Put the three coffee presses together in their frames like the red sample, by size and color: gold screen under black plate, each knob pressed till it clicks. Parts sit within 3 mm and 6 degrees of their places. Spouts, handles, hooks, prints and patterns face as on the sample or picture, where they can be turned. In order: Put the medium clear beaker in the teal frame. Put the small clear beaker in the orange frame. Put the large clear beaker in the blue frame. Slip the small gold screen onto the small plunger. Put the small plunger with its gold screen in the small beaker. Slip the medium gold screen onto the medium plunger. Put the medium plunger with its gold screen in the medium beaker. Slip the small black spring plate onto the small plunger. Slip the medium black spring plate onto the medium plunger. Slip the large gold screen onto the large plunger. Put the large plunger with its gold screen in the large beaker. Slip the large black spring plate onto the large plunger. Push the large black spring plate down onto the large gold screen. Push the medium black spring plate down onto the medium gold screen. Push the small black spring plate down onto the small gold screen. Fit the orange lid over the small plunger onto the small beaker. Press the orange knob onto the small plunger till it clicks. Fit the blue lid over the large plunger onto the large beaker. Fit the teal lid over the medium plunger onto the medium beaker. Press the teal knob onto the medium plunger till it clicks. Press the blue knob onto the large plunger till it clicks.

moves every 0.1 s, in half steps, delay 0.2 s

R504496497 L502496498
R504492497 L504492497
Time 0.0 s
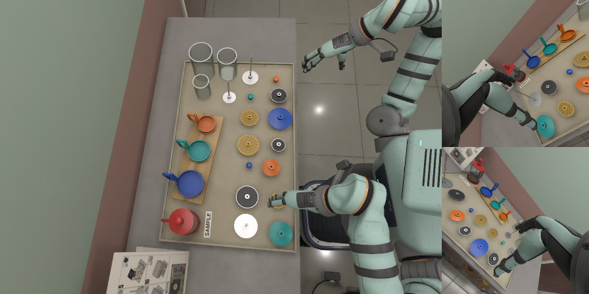C571 R562657361500600500400500500081t513490603i518589604m503590605e644649389 L534671271500600500600500499081t513510603i518411604m503410605e572643198

R506480499500500502500e506480497 L506480497500500502500e514476500
R508466499e513460496 L508466499e524456500
R512454498e512446496 L510452498e525446502
R510450496e507442495 L508448497e521448505
R504448497e505442493 L504448497e519450505
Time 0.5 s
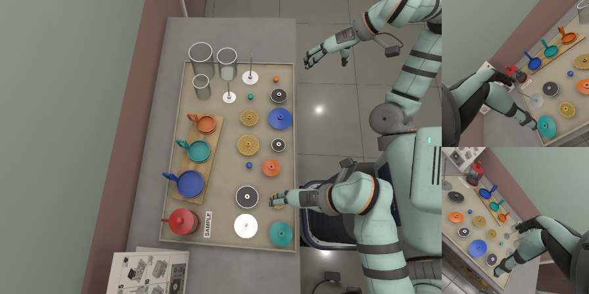C571 R563652361499600500400499500081t513490603i518589604m503590605e646645388 L535666271499600500600501499081t513510603i518411604m503410605e575637198

R498454498e504448497 L500456498e515456504
R498460498e504452499 L498462498e513458504
R500460498e506452499 L500460498500500502500e512458502
R502458498e506452499 L504458497e511458502
R504458497e504452499 L504458497e511460502
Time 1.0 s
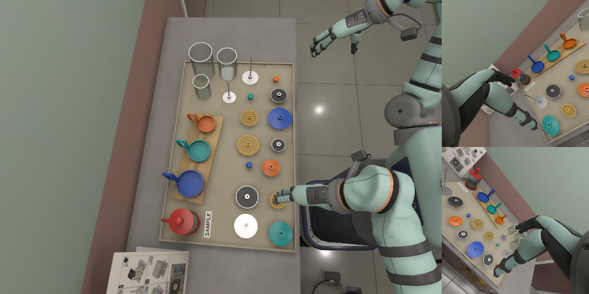C571 R563639361500600500400500500081t513490603i518589604m503590605e648629387 L535653271499600500600501499081t513510603i518411604m503410605e581623200

R504460497e504454499 L502462498e509460505
R502462498e502454500 L500464498e509462505
R500462498e502454498 L500462498e507462505
R498462498e502454498 L500462498e507462503
R500462498e500454498 L499462496500500498500e507462503
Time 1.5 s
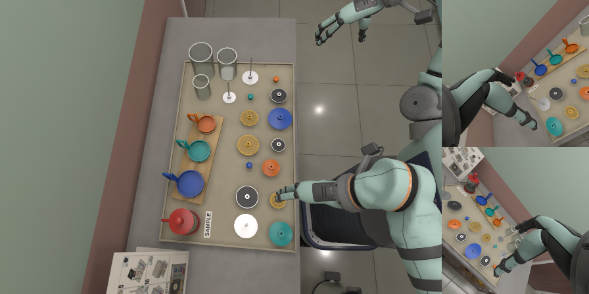C571 R563628361500600500400500500081t513490603i518589604m503590605e649616386 L535642271499600500600501499081t513510603i518411604m503410605e585611201

R500464498e500454500 L499464496e507462503
R499472496500500500500e500456502 L500472498e504464501
R499484496e498472502 L500486498e500478500
R500494498500500500500e496492503
L500500498
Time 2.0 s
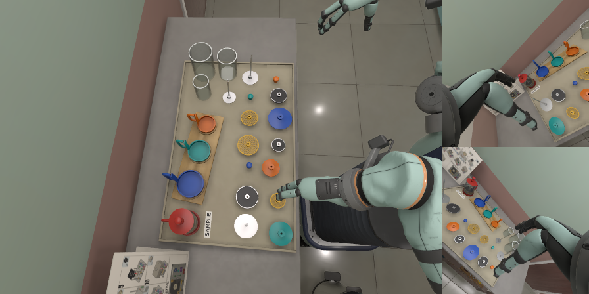C571 R562619361500600500400500500081t513490603i518589604m503590605e650603386 L534634271500600499600500499081t513510603i518411604m503410605e587600202

hold
hold
hold
B503502499
B512510497
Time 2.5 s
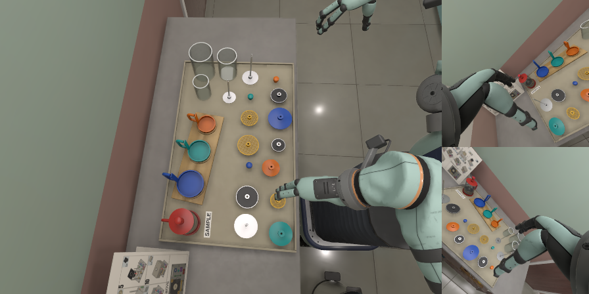C571 R562620361500600500400500500081t513490603i518589604m503590605e650602386 L534634271500600499600500499081t513510603i518411604m503410605e587600202

B522519494
B528523492
B527522493
B518515496
L510492509500500500500
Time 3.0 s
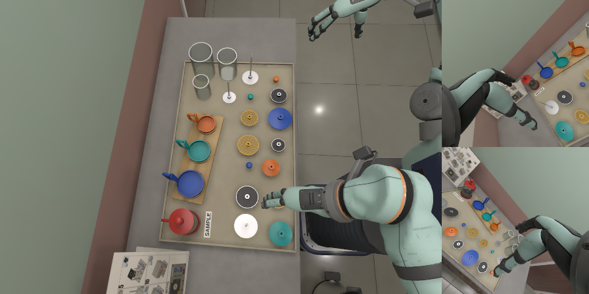C571 R554619354500600500400500502081t513490603i518589604m503590605e643601379 L524634264500600500600500497081t513510603i518411604m503410605e577600195

hold
B500500499
B502501499
L486504488 B503502499
B504503499
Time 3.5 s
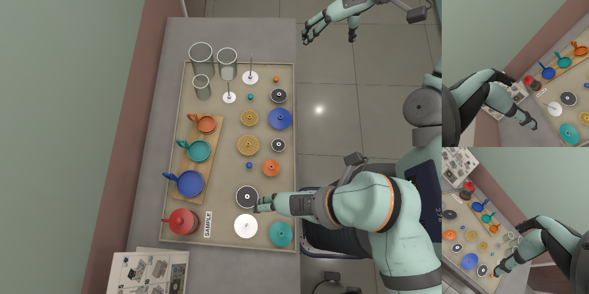C571 R554619354499600499400499503081t513490603i518589604m503590605e640603376 L523633265499600499600501497081t513510603i518411604m503410605e572599193

B505504499
B505505499
B506505498
B506505498
B506505498
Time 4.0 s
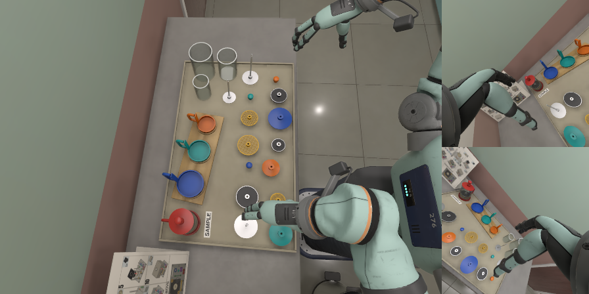C571 R547620350500600500400500503081t513490603i518589604m503590605e637602374 L517634261501600500600499496081t513510603i518411604m503410605e569600191

B507505498
B508506498
B508507498
B508507498
B508506498
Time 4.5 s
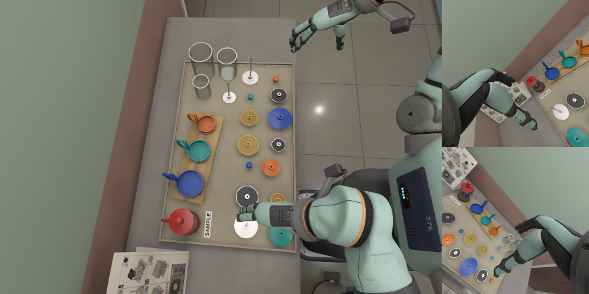C571 R545620349500600500400500504081t513490603i518589604m503590605e634602371 L514634259500600500600500496081t513510603i518411604m503410605e564600189

B508506498
B508507498
B508507498
B507506498
B507506498
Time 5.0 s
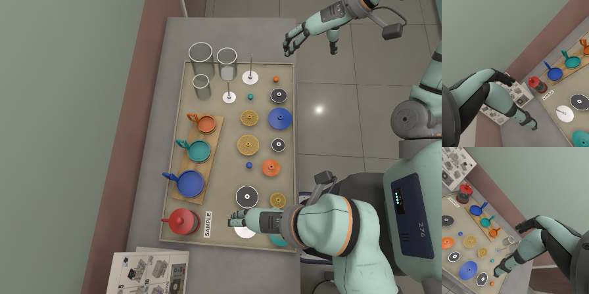C571 R541620346500600500400500505081t513490603i518589604m503590605e630602367 L509634257500600500600500495081t513510603i518411604m503410605e559600186

B507506498
B507506498
B506505498
B506504498
B505504499
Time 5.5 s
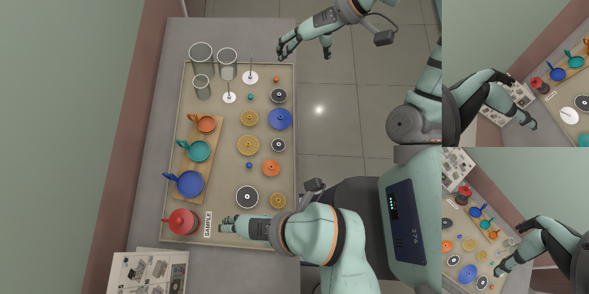C571 R538619343500600500400500506081t513490603i518589604m503590605e627602364 L505634254500600500600500494081t513510603i518411604m503410605e554600183

B504504499
B504503499
B503503499
B502502499
hold
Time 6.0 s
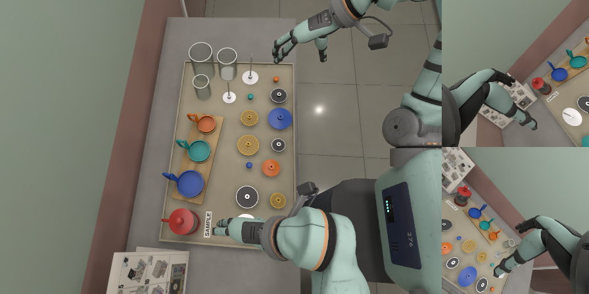C571 R535619342500600500400500506081t513490603i518589604m503590605e625602362 L502634253500600500600500494081t513510603i518411604m503410605e551600181

B501501500
hold
hold
B501500500
B502501500
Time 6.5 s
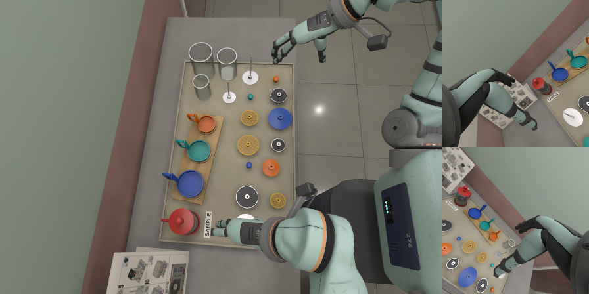C571 R535620341500600500400500506081t513490603i518589604m503590605e624602361 L502634253500600500600500493081t513510603i518411604m503410605e550600181

hold
B502502499
B503503499
B503503499
B503502499
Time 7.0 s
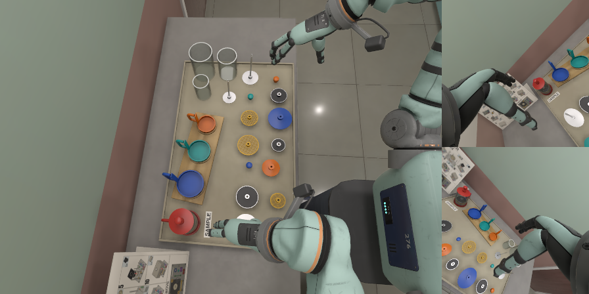C571 R534620341500600500400500507081t513490603i518589604m503590605e623602361 L501634253500600500600500493081t513510603i518411604m503410605e549600180

B504503499
B504503499
B504503499
B504503499
B504503499
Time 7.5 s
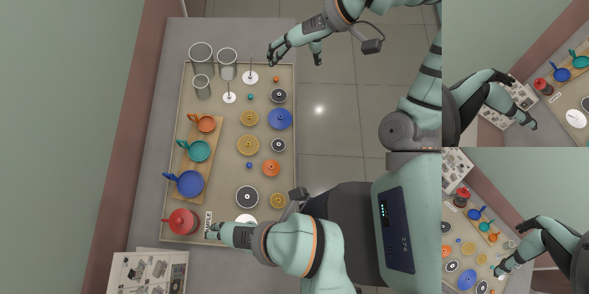C571 R532620340500600500400500507081t513490603i518589604m503590605e622602359 L499634251500600500600500493081t513510603i518411604m503410605e547600179

B499499500
hold
hold
hold
hold
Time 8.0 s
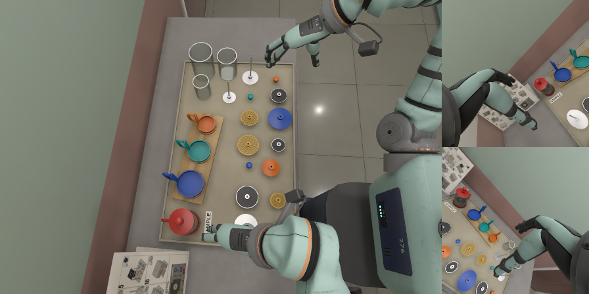C571 R532619339500600500400500507081t513490603i518589604m503590605e621602359 L498634251500600500600500493081t513510603i518411604m503410605e546600179

hold
hold
hold
hold
hold
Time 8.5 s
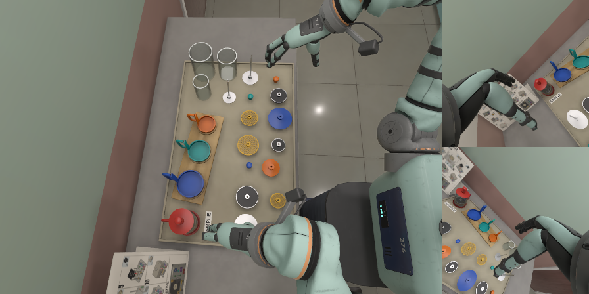C571 R531620339500600500400500507081t513490603i518589604m503590605e621602359 L498634251500600500600500493081t513510603i518411604m503410605e546600179

hold
hold
hold
hold
hold
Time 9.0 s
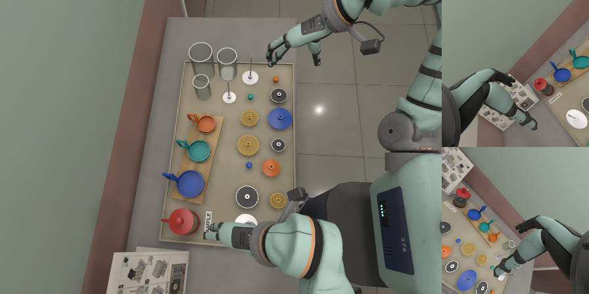C571 R532620340500600500400500507081t513490603i518589604m503590605e621602359 L498634251500600500600500493081t513510603i518411604m503410605e546600179

hold
B498499500
B497497501
B496496501
B497497501
R502496502m500499500 B501501500
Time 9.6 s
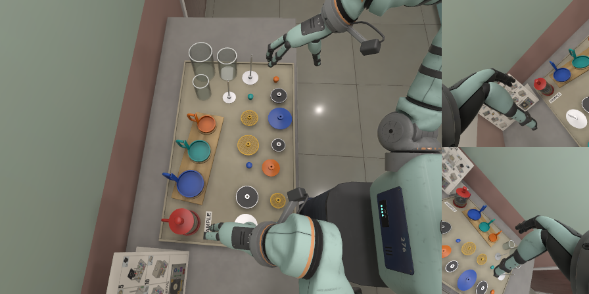C571 R532619340500600500400500507081t513490603i518589604m503590605e622602359 L499634251500600500600500493081t513510603i518411604m503410605e547600179

R497492505500502500500
R484492513500504502500t500501500i500499500e486510514
R477504534501506504500t500517504i500489503m500494501e476530538
R477518558501510506500t500503501i500497501m500497500e473540547
R477530571501512506500t500511502i500494502m500497500e478538540
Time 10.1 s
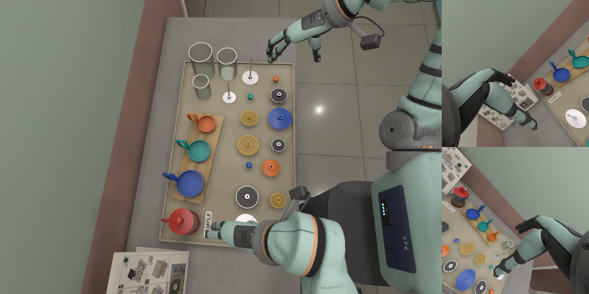C571 R531619342499600500400499508081t513490603i518589604m503589605e620603361 L499634251500600500600500493081t513510603i518411604m503410605e547600179

R475536569501514506500t500495499i500503499m500501499
R473538559503514506500t500501500i500498500m500500499
R474538551503514508500t500515501i499490501m500493500
R475538547503514508500t500500499i500502499m500496500
R478538548503512506500t500499498i500500498m500494500
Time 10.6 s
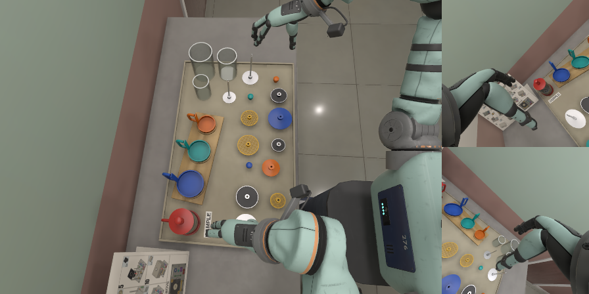C571 R523628360494600501402494520075t513497605i518582606m503586605e615612371 L499634252500600500600500493081t513510603i518411604m503410605e547600179

R480540550503512506500t500494498i501502497m500495500
R480540548503514508500t500500499i500498498m500495500
R481540544503514508500t500504500i500501499m500495500
R482540541503514506500t500505500i500496500m500495500
R482542539503514506500t500505500m500495500
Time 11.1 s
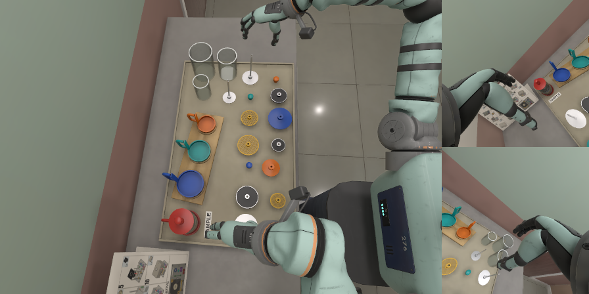C571 R516640375489599503406488532064t513500604i518576605m504577605e613622378 L499634252500600500600500493081t513510603i518411604m503410605e547600179

R482542539505514505500t500505500m500495500
R484544537505514507500t500505500i500496500m500496500
R484546537503512508500t500504500i500496500m500495500
R486548537503512506500t500504500i500496500m500496500
R486550537503514506500t500504500i500495500m500495500
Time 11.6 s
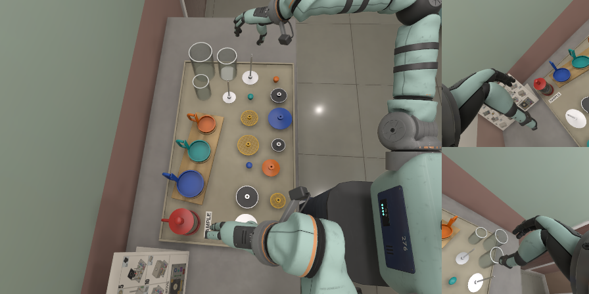C571 R510653387484598508412482543052t513507605i518572605m504570605e611625380 L499634252500600500600500493081t513510603i518411604m503410605e547600179

R485550535503514506500t500504500i500495500m500496500
R485552533505514505500t500504500i500495500m500495500
R485556531505514505500t500504500i500495500m500496500
R486560529505514507500t500504500i500495500m500495500
R488566528505514505500t500504500i500494500m500496500
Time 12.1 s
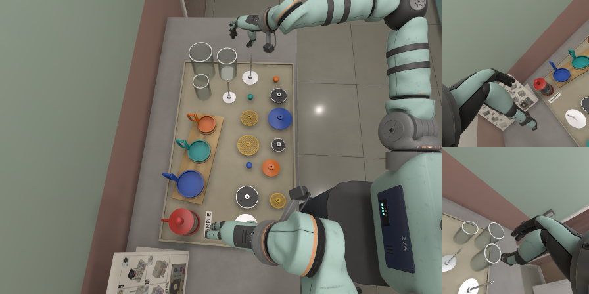C571 R505668398480597513419477554039t513513605i518565606m504564605e607633383 L499634252500600500600500493081t513510603i518411604m503410605e547600179

R490568526505512505500t500504500i500494500m500495500
R489574522505512505500t500504500i500495500m500496500
R491578520505512505500t500504500i500495500m500495500
R494578513505512505500t500505500
R499570506503508504500t500505500
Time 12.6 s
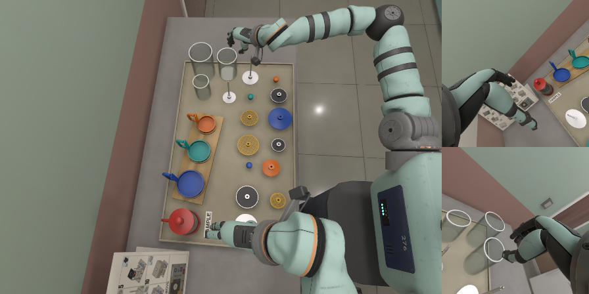C571 R501688406478596519428471562026t513518605i518557606m504557605e602647387 L499634252500600500600500493081t513510603i518411604m503410605e547600179

R502548502502504502500t500503499i500497499
R502524500t501515495i500490496m500495498
R502508498t500502500i500501500m499500500
Rt501510498i500495499m500497499
Rt499494502i500506502m500503501
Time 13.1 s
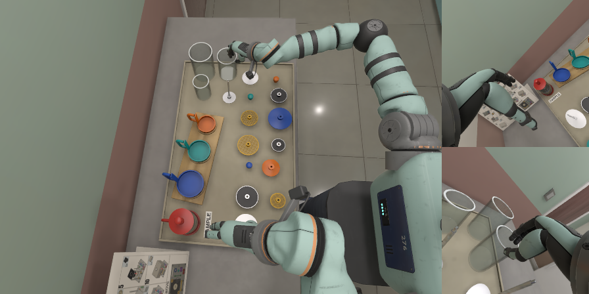C571 R499704409477594523433467566014t513525604i518551604m504553605e600659387 L499634252500600500600500493081t513510603i518411604m503410605e547600179

Rt499496501m500502501
hold
R504496497t500497501
R504494497
R503492495
